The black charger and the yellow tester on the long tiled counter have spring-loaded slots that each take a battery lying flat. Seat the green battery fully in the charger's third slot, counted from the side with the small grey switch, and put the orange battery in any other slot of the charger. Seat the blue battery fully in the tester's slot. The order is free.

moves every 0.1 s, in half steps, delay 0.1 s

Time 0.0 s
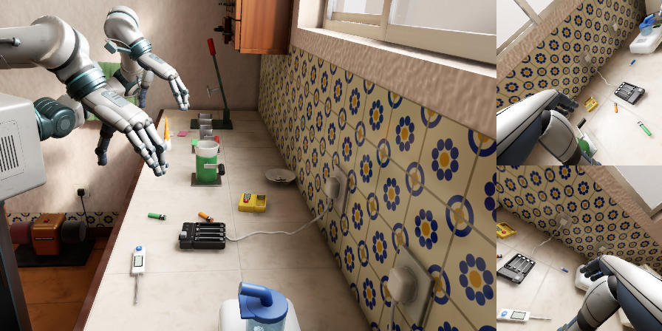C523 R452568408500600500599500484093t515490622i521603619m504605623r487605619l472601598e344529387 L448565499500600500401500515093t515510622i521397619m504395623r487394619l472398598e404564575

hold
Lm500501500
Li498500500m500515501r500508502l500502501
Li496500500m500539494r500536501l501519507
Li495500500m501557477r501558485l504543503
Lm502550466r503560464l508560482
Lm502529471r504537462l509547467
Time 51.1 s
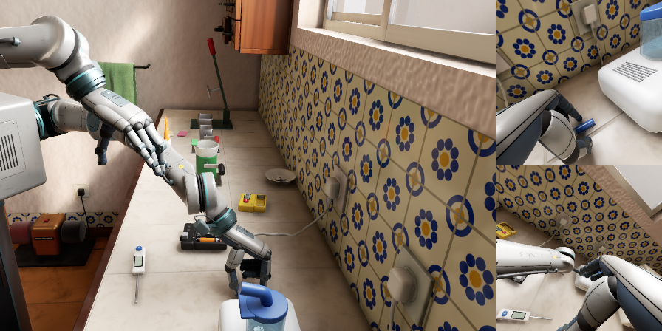C523 R452567408500600500599500484093t515490622i521603619m504605623r487605619l472601598e344529387 L508633403501596473400500496015t516476621i515429623m507463587r491468579l482468570e420569474

hold
hold
hold
hold
L502500499
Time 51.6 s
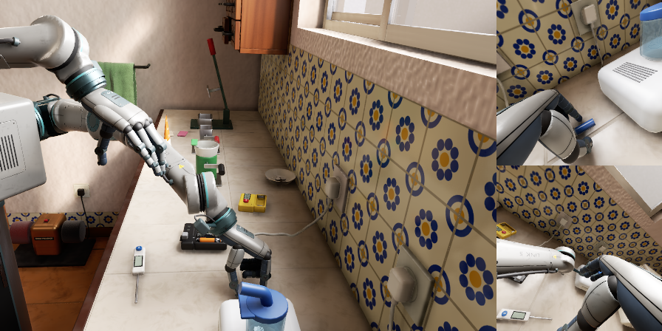C523 R452567408500600501599500484093t515490622i521603619m504605623r487605619l472601598e344529387 L508633403501596473400500496015t515476622i515429623m507463587r491468579l482468570e420569474

L500498500
hold
hold
hold
Lt500494500i500508499
hold
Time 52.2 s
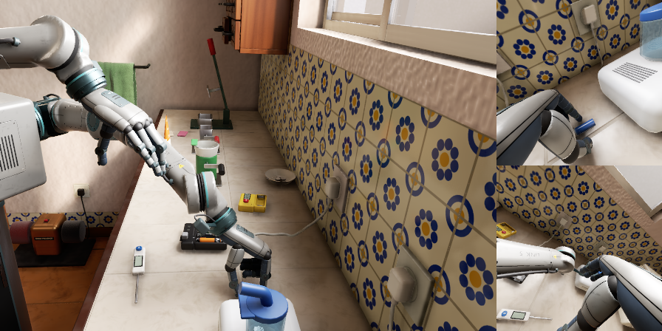C523 R452568408500600501599500484093t515490622i521603619m504605623r487605619l472601598e344529387 L508632403501596473400500496014t515476622i515431623m507463587r491468579l482468570e420569474

Lt500494499
Lt500495500
Lt500495500
Lt500496500i500498500
Lt500495500i499495501
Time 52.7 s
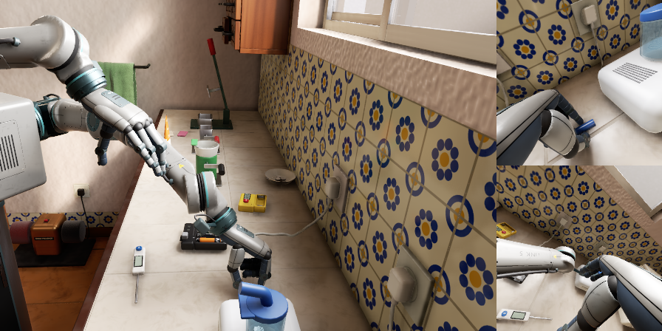C523 R452568408500600501599500484093t515490622i521603619m504605623r487605619l472601598e344529387 L508632403501596473400500496002t515467622i516436622m507463587r491468579l482468570e420569474

Lt500495500
Li500496501
Lt500495500
Lt500495500i500499500
hold
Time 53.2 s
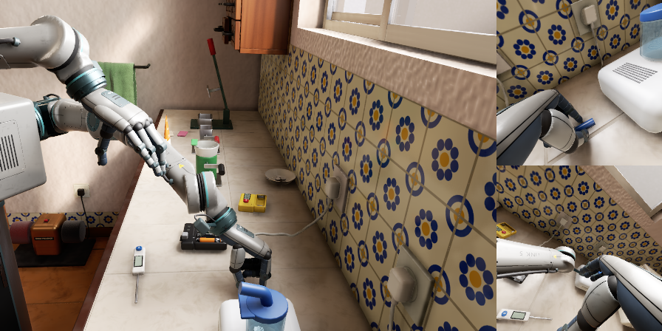C523 R452568408500600501599500484093t515490622i521603619m504605623r487605619l472601598e344529387 L508632403501596473400500496000t515461623i515431623m507463587r491468579l482468570e420569474

Li500502500
Lt500495498i501508499m500502497r500501498l501500499
Lt500496499i501507499m500501499r500500499l500500501
Lt500498499i500502500
Lt500494498i500502500r500500499l500500501
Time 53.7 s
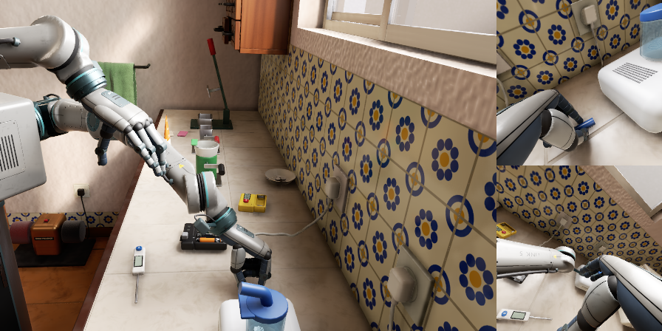C523 R452568408500600501599500484093t515490622i521603619m504605623r487605619l472601598e344529387 L508632403501596473400500496000t515460623i516435623m506463587r491468578l482468570e420569474

Lt501489495i501507499m500502496r500501496l501500497
Lt501486494i501512498l502501496
Lm500502496r500501496
Lm500502496r500501496l502500496
Lm500502496r500501496l502500496
